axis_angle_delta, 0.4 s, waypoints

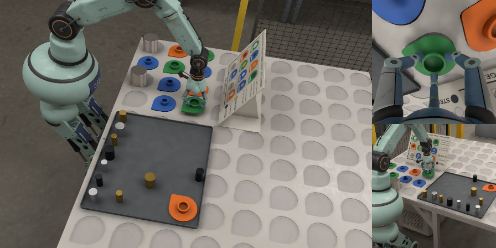R 525 -3 42, 1 -1 -100, 85 53 0, 47, tips 0 -32 146, 27 16 146, -27 16 146. Base. Camera 596 -1283 1292, -5 67 -74, 98 16 7

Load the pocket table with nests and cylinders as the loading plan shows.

position: 0.2 0.0 -1.8; rotation: -0.67 -0.71 0.21 1.6; gripper: 3.2; thumb: 0.0 1.6 -0.6; index: -1.9 -1.3 -0.9; middle: 2.0 -1.1 -0.9
base: 0.0 0.0 0.0
